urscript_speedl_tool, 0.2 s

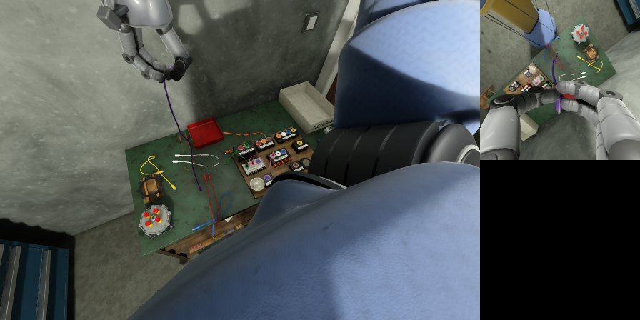R -173 261 387, 0 100 -1, -95 0 31, 0, tips 0 -13 159, 15 4 160, -15 12 159. Base. Head -39 58. Camera 1743, 0 85 53, 100 0 0

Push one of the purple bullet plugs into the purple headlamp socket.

speedl(in_tool([0.000, 0.000, 0.000, 0.00, 0.00, 0.00]), a=5)
rq_move(255)
set_thumb([0.000, 0.000, 0.000])
set_index([0.000, 0.000, 0.000])
set_middle([0.000, 0.000, 0.000])
set_base([0.000, 0.000, 0.00])
set_head([0.00, 0.00])
